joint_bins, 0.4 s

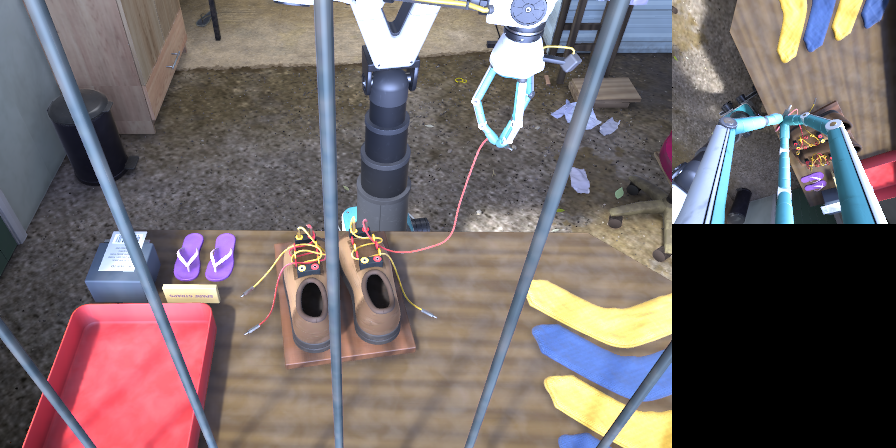R joints 117 11 -101 78 -65 89 -55, 501 90 1169, 1 0 -100, 49 -87 0, 1, tips 0 -9 199, 4 4 199, -6 4 198. Torso joints 398. Base. Camera 1298 -304 1835, -69 8 -72, 14 99 -2

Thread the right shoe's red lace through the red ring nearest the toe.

162 143 128 151 156 139 231 0 128 128 128 128 128 128 128 128 128 128 128 128 128
